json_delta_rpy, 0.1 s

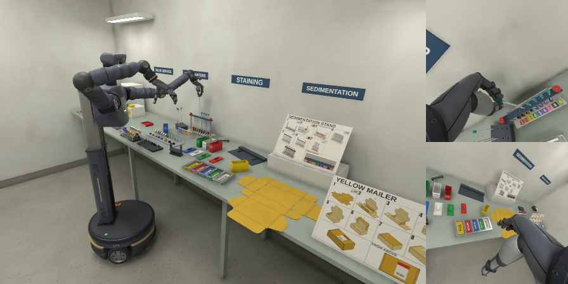R 425 -331 496, 0 0 -100, 100 0 0, 96, tips 15 -12 123, 21 106 124, 4 106 125, -13 107 122, -28 104 102. L 698 486 393, -3 2 -100, -78 -62 1, 5, tips 13 -36 125, 23 -55 125, 5 -57 126, -10 -41 61, -22 -40 55. Base. Camera 512 -1730 777, 14 92 -36, 99 -14 2

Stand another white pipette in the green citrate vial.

{"left": {"position": {"x": 0.1, "y": 0.1, "z": -4.2}, "grip": 0.00}}
